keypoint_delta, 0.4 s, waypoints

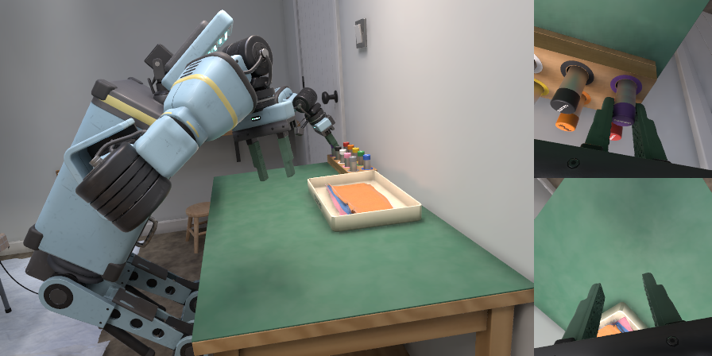R -4 191 704, 15 99 -6, -91 16 38, 45. L 220 313 1417, 48 88 8, -15 0 99, 22. Base. Camera 1178, -3 27 96, 99 11 0

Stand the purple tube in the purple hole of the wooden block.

R500500500 L501499501496502516500502480 B500500500
